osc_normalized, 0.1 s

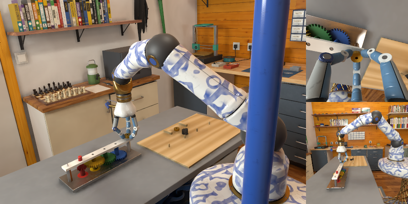R 551 191 92, 1 1 -100, 0 -100 -1, 21, tips 0 -19 146, 15 9 146, -17 9 146. Base. Camera -392 524 573, 85 -41 -33, -46 -89 -7

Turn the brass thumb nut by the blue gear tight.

[0.000, 0.000, 0.000, 0.001, 0.000, -0.341, 0.91, 0.000, -0.018, 0.012, 0.020, 0.006, 0.012, -0.011, 0.009, 0.012, 0.000, 0.000, 0.000]
